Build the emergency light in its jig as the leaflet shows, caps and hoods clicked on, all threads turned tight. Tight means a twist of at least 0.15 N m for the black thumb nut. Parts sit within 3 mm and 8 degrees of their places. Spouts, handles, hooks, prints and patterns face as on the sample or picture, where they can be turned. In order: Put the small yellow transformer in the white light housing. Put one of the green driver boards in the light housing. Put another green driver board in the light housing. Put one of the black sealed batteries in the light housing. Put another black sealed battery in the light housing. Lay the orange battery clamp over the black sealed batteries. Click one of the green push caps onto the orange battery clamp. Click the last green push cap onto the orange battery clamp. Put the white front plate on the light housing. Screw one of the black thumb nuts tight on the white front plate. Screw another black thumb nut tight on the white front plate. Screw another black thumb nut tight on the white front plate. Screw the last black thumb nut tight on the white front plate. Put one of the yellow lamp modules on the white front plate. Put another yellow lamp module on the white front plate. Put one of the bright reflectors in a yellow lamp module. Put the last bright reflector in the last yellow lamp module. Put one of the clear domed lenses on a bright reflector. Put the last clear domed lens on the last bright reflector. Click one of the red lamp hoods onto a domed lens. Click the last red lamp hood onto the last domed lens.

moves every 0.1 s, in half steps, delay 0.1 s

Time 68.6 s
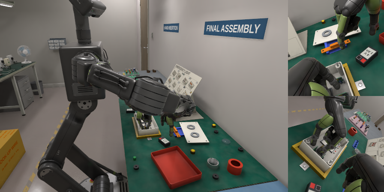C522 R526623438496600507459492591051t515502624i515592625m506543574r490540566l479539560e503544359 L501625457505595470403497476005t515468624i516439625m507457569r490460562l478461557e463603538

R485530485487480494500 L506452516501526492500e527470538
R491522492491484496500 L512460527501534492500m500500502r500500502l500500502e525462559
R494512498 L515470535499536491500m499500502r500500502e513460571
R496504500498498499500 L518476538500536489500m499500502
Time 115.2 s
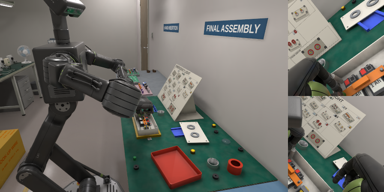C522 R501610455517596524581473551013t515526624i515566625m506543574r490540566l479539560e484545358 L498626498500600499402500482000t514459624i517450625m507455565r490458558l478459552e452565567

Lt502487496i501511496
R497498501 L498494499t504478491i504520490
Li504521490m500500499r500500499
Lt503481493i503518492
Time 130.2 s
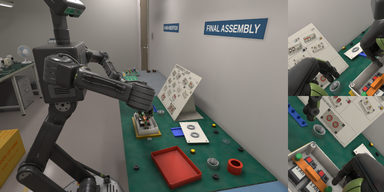C522 R500625474499600500590501543003t515533624i516560626m507543574r490540566l478539560e496557390 L492610509535591480409538516061t515491625i523415626m506416625r490460566l478461560e419555589

R499500497t500505500i500495500
R499502497t500505500i501494500
Rt500505500i501495500
R498502499t500505500
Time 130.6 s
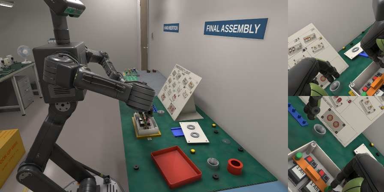C522 R500626473499600500590501543000t515538625i517554626m507543574r490540566l478539560e496557390 L492610509535591480409538516061t515491625i523415626m506416625r490460566l478461560e419555589

R498502499t500503499i500495499
R498504499t501510496i502488496m500500498r500500498l500500498
R497508497t502517493i503481492m500500497r500500497l501500497
R497512497t502522491i504479490m500500497
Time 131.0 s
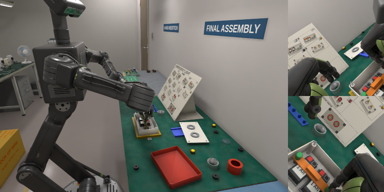C522 R501627474499600500590501543000t515540624i517550625m507543573r490540565l478539559e496558390 L492610509535591480409538516061t515491625i523415626m506416625r490460566l478461560e419555589

R495516496500500500500i503478490m500500497r500500497l501501497
R493522495m500500497r500500497
R493526495m500500497l500500498
R493528495t504521491m500500497r500500497l500500498
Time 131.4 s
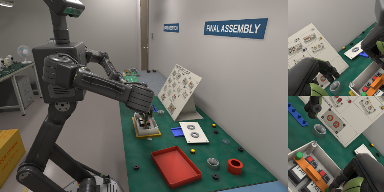C522 R501627474500600501590499543000t513542624i517550625m507543570r490540561l479540555e496559390 L492610509535591480409539516061t515491625i523415626m506416625r490460566l478461560e419555589

R492532494m500500497l500500498
R492536492m500500497r500501497l500501498
R492538492m500500497l500501498
R494536493m500500497l500501498
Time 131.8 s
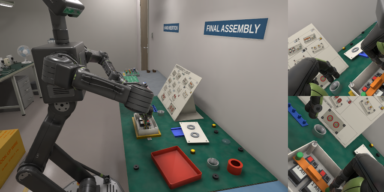C522 R501627474501600501590498543000t513542624i517550625m507543566r490541558l479540553e496559390 L491610509535591480409539516061t515491625i523415626m506416625r490460566l478461560e419555589

R494528493m500501498r500501499e499506502
R496518494l500501499e500500504
R497506497m500501499r499501499
R497494497m500501499r499501499
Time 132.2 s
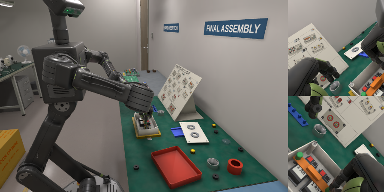C522 R501627474500600501590500543000t513542624i518550625m507544563r490542557l478542551e496558390 L492610509535591480409538516061t515491625i523415626m506416625r490460566l478461560e419555589

R497490497
R497488497t503511497i501490496m500500501r500501500
Ri501489496m500499502r500500501l501499501
Rt503516494i502485494m500499503r500500502l501499502
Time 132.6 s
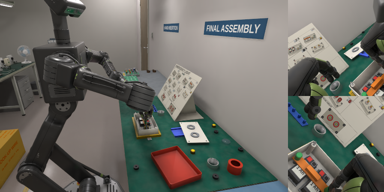C522 R501626474499600500590501543000t513541624i517550625m507545563r490542556l478542551e496557390 L492610509535591480409538516061t515491625i523415626m506416625r490460566l478461560e419555589

Rt503520492i503481492m500500501r500500501l501499501
Rt503513495i502487495
Rt502502500i499500500m500500502r500499502l500499502
R499496497t502501500i499501500m500499503
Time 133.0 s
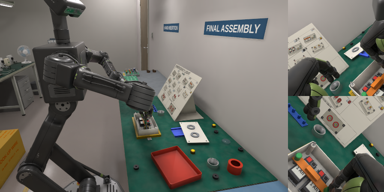C522 R501626474499600500590501543000t513540625i517550625m507544565r490542558l479541553e496557390 L492610509535591480409538516061t515491625i523415626m506416625r490460566l478461560e419555589

Rt502497500i499506501m500499505r500500503l501498502
R498496499t501491500i497514502m500500506r500500504l501498503
Rt501489499i497518501m500500506r500500504l501498503
R498500499l500500502
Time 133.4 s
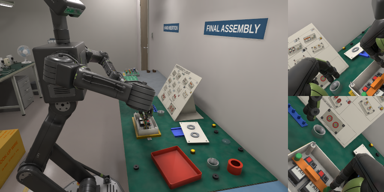C522 R501625474499600500590501543004t515533625i515560628m507544572r490541563l479538556e496557390 L492610509535591480409538516061t515491625i523415626m506416625r490460566l478461560e419555589

R499504497i499506498r500500502l500500502
R499506497i500500498r500500502
R499510497
R496512498r500499501l500501501
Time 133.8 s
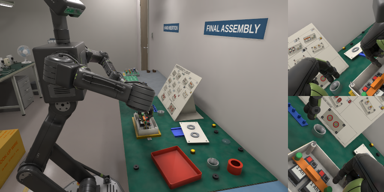C522 R501627474499600500590500543011t515528624i515565625m507544574r490541565l479538558e496558390 L492610509535591480409538516061t515491625i523415626m506416625r490460566l478461560e419555589

R496514498r500499501
R499512497l500501501
hold
hold
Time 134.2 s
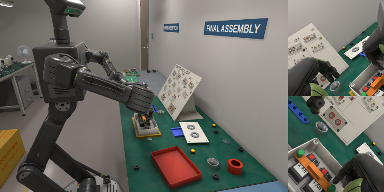C522 R501629474499600500590501543011t515528624i515564625m507544574r490540566l478539559e495560390 L492610509535591480409538516061t515491625i523415626m506416625r490460566l478461560e419555589

hold
R498500499t500504500i500497500
hold
R498500499i500497500
Rt500503500i500496500
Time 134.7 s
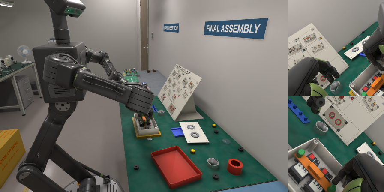C522 R501630474499600500590501543006t515532624i515562625m507544574r490540566l478539560e495560390 L492610509535591480409538516061t515491625i523415626m506416625r490460566l478461560e419555589

Rt500503500
Rt500503500i500496500
Rt500499500i500499500
Rt501503499i501495499r500500499l500500499
R499496497t501508498i502491497m500500497r500500497l501500497
Rt501511497i502489496
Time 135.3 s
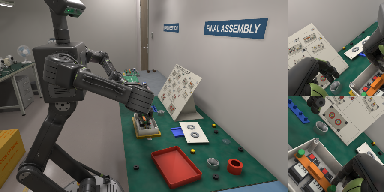C522 R501630474499600500590500543003t515533624i516559626m507544574r490540566l478539559e495560390 L492610509535591480409538516061t515491625i523415626m506416625r490460566l478461560e419555589

R499494497m500500497r500500497l501501497
R496492498t500511497i501489497m500500497r500500497l501500498
Rm500500497r500500497l500500498
R498494499t501510497i502489496m500500497r500500497l500500498
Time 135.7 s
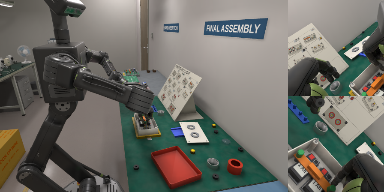C522 R500629474499600500590501543002t515535624i516559626m507544570r490540562l479540555e495560390 L492610509535591480409538516061t515491625i523415626m506416625r490460566l478461560e419555589

Rm500500497r500500497l500500498
hold
Rm500500497r500501498l500501498
Rt500505498i500495498m500500499r500500499l500500499
